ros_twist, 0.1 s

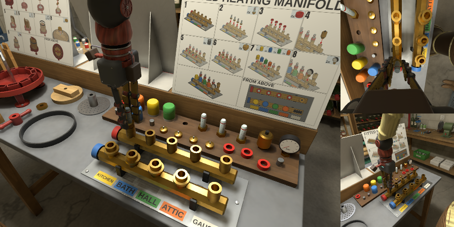R 512 -122 960, 0 1 -100, -97 24 0, 25. Base. Camera 86 -332 1322, 78 17 -60, 21 -98 -2

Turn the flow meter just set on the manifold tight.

twist: {linear: {x: -0.001, y: 0.007, z: -0.001}, angular: {x: 0.00, y: 0.01, z: -2.16}}
gripper: {position: 0.018}
cmd_vel: {linear: {x: 0.000, y: 0.000}, angular: {z: 0.00}}
